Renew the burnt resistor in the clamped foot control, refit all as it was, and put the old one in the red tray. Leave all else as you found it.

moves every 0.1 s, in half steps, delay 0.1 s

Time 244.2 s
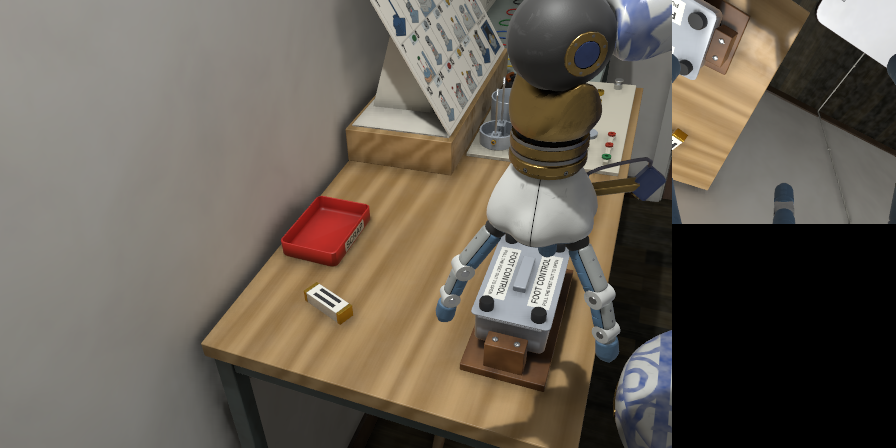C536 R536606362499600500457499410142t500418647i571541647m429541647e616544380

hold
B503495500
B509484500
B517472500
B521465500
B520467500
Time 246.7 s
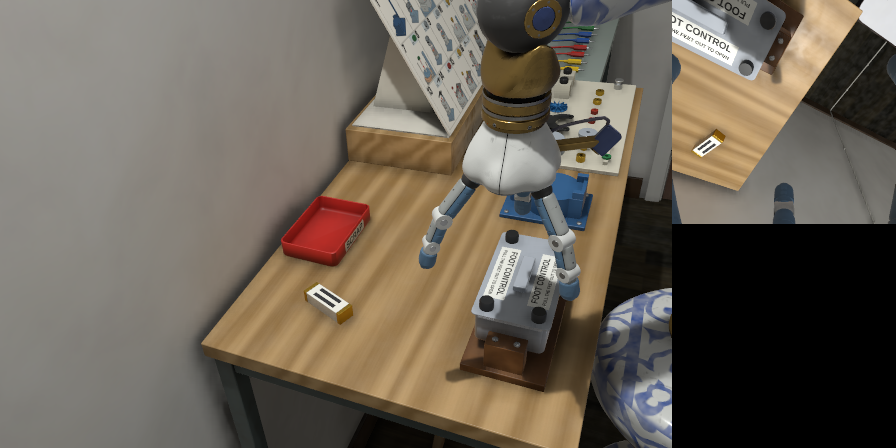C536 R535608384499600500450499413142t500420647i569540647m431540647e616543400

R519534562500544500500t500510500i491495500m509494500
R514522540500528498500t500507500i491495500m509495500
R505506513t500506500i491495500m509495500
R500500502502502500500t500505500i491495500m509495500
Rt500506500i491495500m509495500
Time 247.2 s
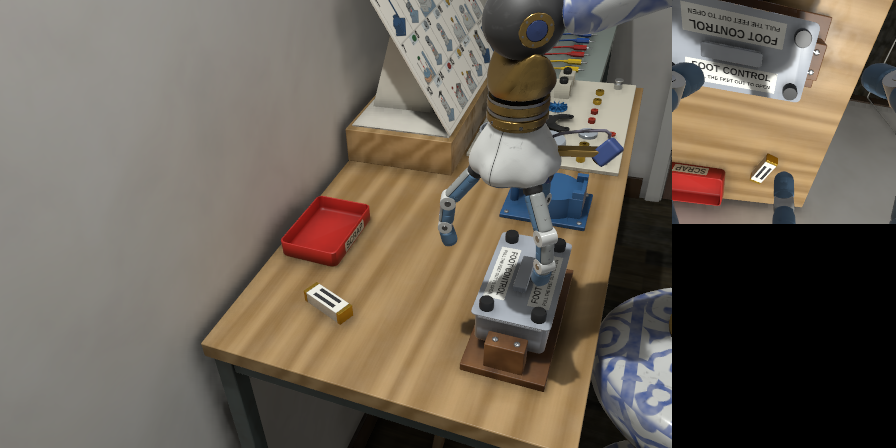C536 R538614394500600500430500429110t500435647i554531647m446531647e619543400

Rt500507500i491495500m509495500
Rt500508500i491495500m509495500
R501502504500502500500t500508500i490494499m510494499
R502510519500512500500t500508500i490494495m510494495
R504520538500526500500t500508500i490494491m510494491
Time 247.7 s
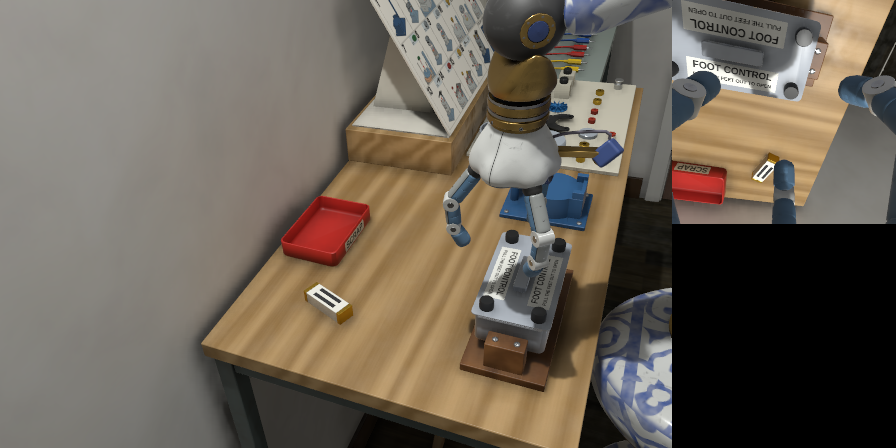C536 R538614395499600500429500430081t500446647i540523646m460523646e619543401

R508530555500538500500t500508499i489494487m511494487e504500493
R514536567500548500500t500510494i490494490m510494490e505500489
R519540572500552500500t500512491i491495495m509495495e504500491
R525540571500552500500t500512488i492496498m508496498e504500491
R527536563500548498500t500512491i495497500m505497500e502500490
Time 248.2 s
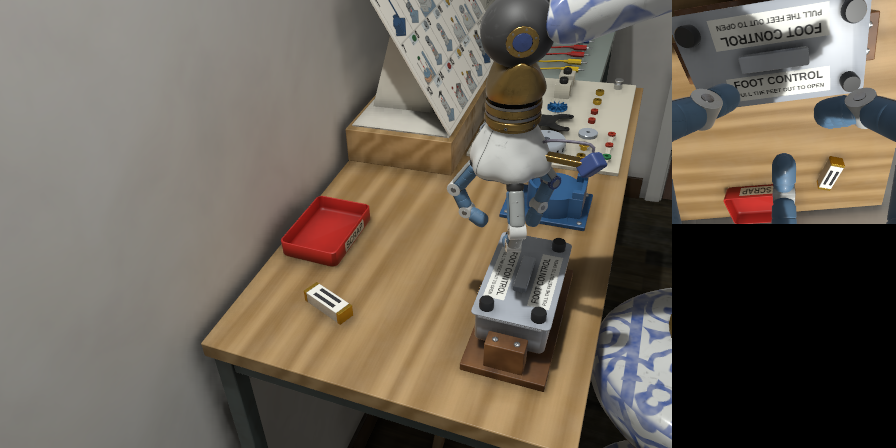C536 R542624412500600499406499465046t500463640i524514633m476514633e620543398

R525530551502540498500t500509495i497498500m503498500e500502490
R518522537502530500500t500506498e502500492
R510512519502516500500t500504500
Rt500500501i498499499m502499499
R500500500t500497501i500500499m500500499
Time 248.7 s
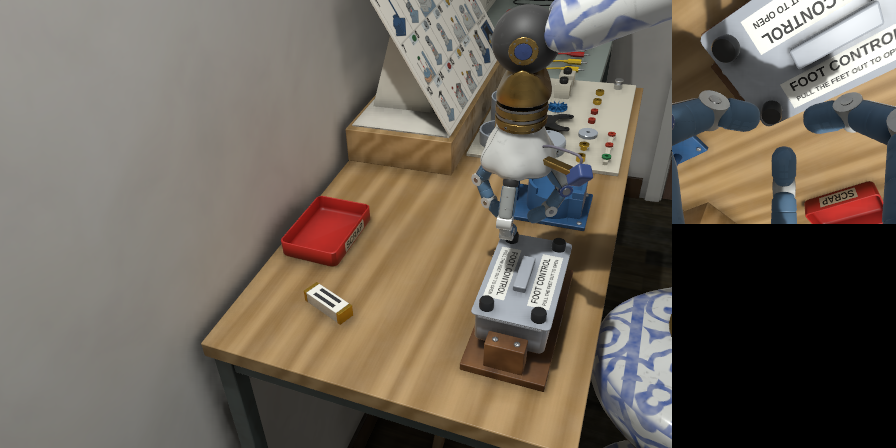C536 R547630422500600500400500493031t500475633i520511633m480511633e620543397

Rt500503499i501500500m499500500
Rt500504499i501500500m499500500
hold
hold
hold
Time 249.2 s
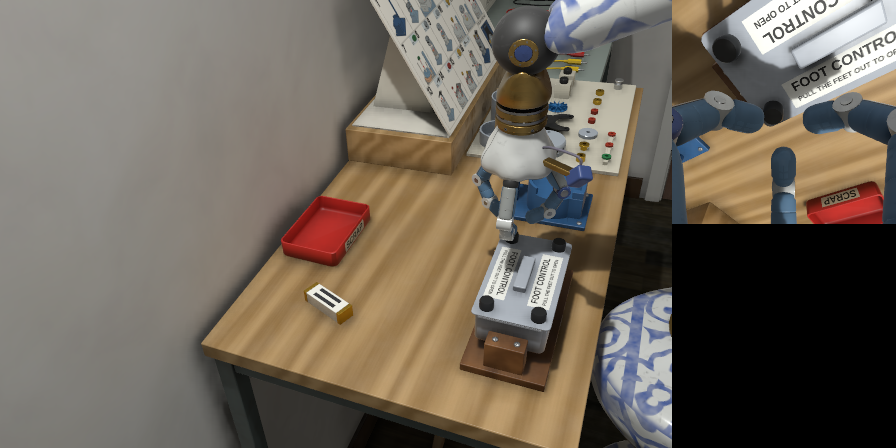C536 R547630422500600500400500492029t500477633i520511632m480511632e620543397

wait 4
R502514511
R504530519500500502500
R502532517
R502528509502500502500
R501526504
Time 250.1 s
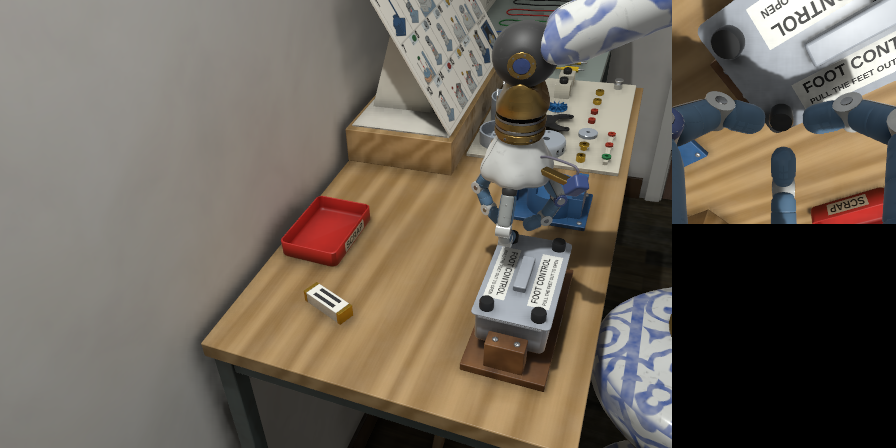C536 R547636425499600500400499492029t500477633i520511632m480511632e619543398

R502522502
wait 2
R500500500
hold
Rt500502500i498499500m502499500
Rt500505500i496498500m504498500
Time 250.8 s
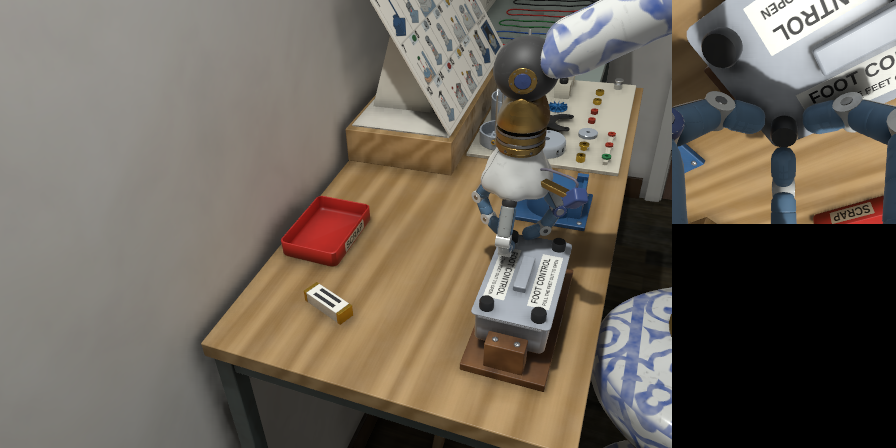C536 R548639426499600501400499492029t500477633i520511632m480511632e618543399

hold
Rt500504500i496498500m504498500
Rt500503500i496498500m504498500
Rt500504500i496498500m504498500
Rt500504500i496498500m504498500
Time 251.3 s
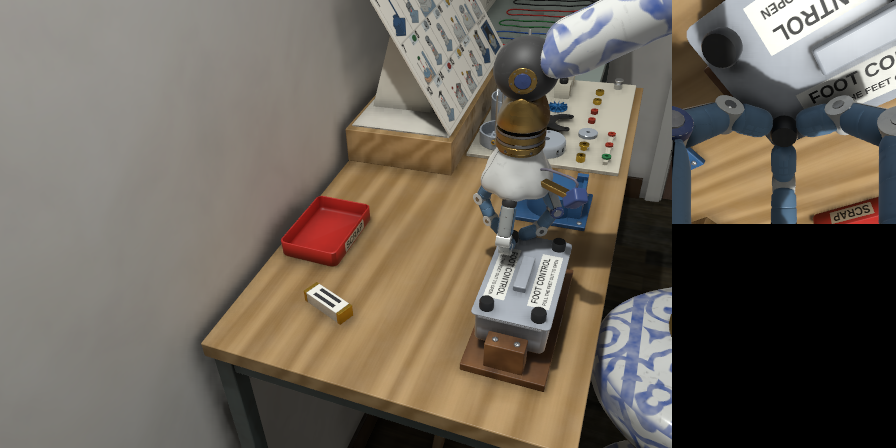C536 R548639426499600501400499492017t500484633i514508632m486508632e618543399

Rt500499500i500500501m504498500
Rt500500499i499500500m501500500
Rt500508494i489493491m510494492
Rt500516489i481489483m518490484
Rt500516489i480488482m519489483
hold
R500496500
R500494500
R500490500i479487480m520488481
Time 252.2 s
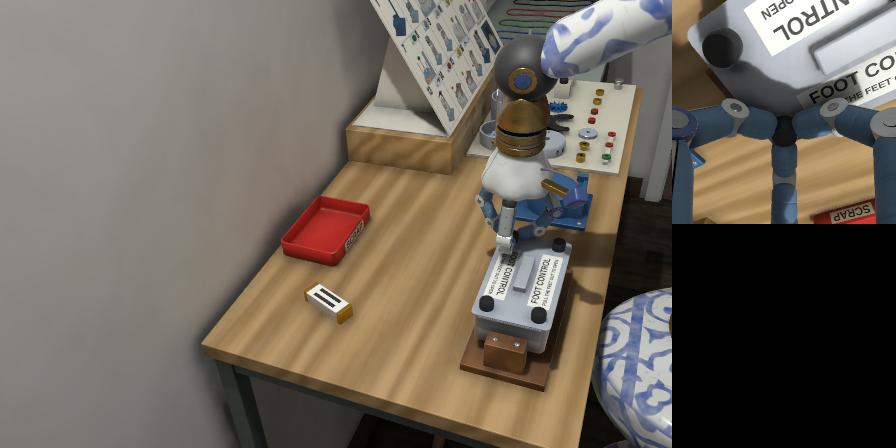C536 R548639426499600501400499492012t500486632i513508633m489507632e618543399

R500484500t500518486i477486476m522487477
R500482500t500519484i475485473m524485474
R500482500t500516487i478486478m521487479
R500478500t500515489i480487481m519488482
R500476500
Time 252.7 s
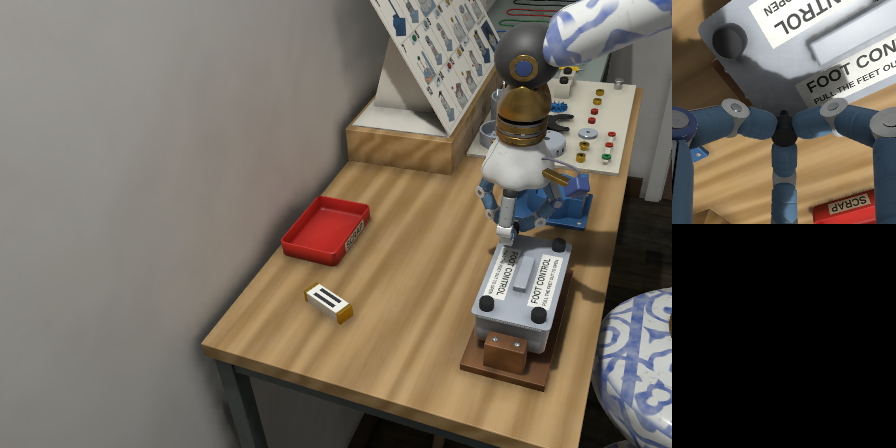C536 R548634426498600501400498492012t500486632i513508633m489507632e620543398

R500486500
hold
hold
R496498516500494500500
R492500537500486500500
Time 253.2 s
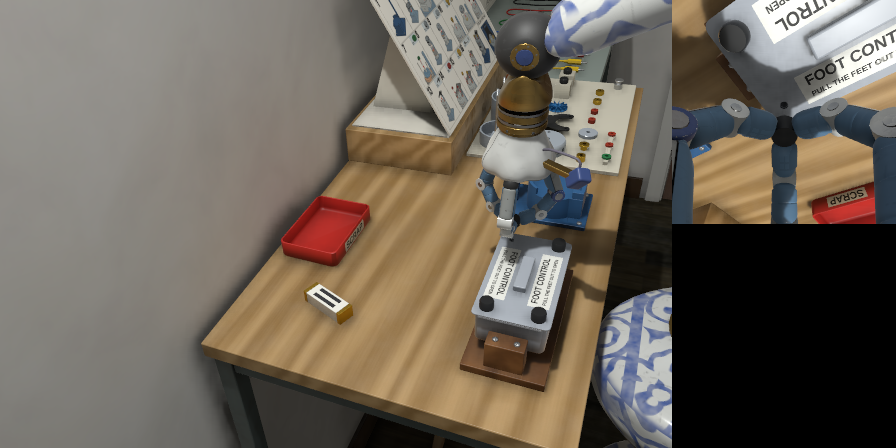C536 R547632427498600501400499490012t500486632i513508633m489507632e620543398

R484516562500476500500
R480532581500470500500
R478542589500466500500t500516488i478486478m521487479
R477548591502464500500t500518486i476485475m523486476
R478554587502464500500t500520483i474484471m525485472
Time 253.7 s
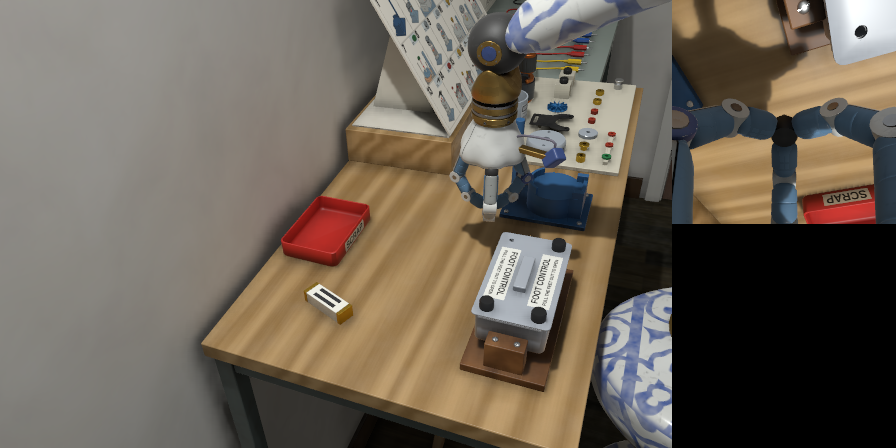C536 R542641448499600500407499463012t500486632i513508633m489507632e606545410

R482558580502466500500
R487554559502474500500
R492544535502482502500t500520484
R496534516502490502500
R499524504
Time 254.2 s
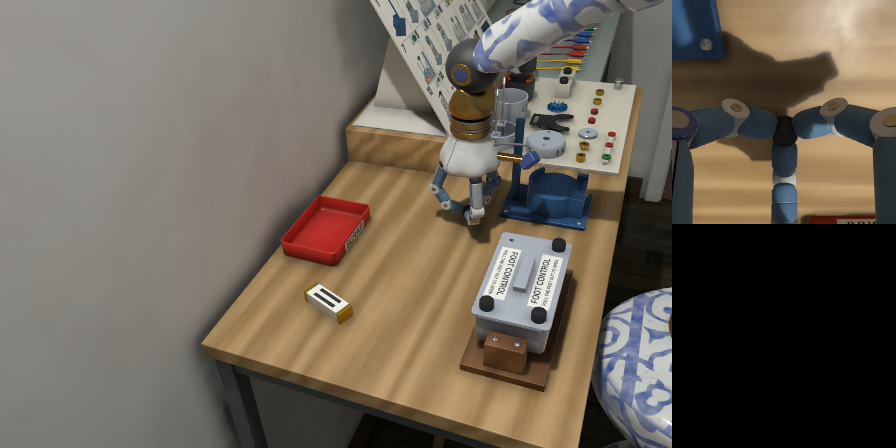C536 R539654462499600500417499444012t500486632i513508633m489507632e596549421

R500512500t500517487i477485476m522486477
Rt500514490i480487481m519488482
hold
R500500500
hold
R500502500
hold
R500500500t500515489i479486479m520488480
Rt500516488i478486478m521487479
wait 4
Rt500512492i483489485m516490486
Rt500504498i494496497m505497497
Rt500499500i501500500m499500500
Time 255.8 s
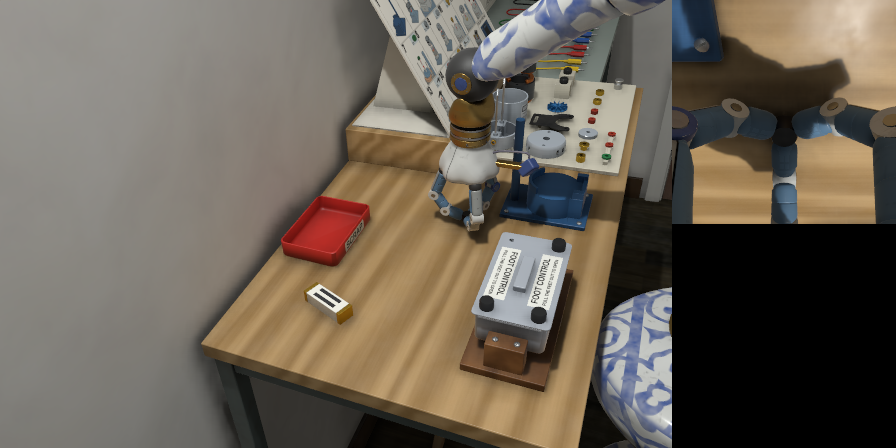C536 R539656462498600501417499444012t500486632i513507633m489507632e595549421

Rt500498500i501501500m499501500
Rt500498500i502501500m498501500
Rt500498500i502501500m498501500
Rt500494500i506503500m494503500
Rt500494500m494504500
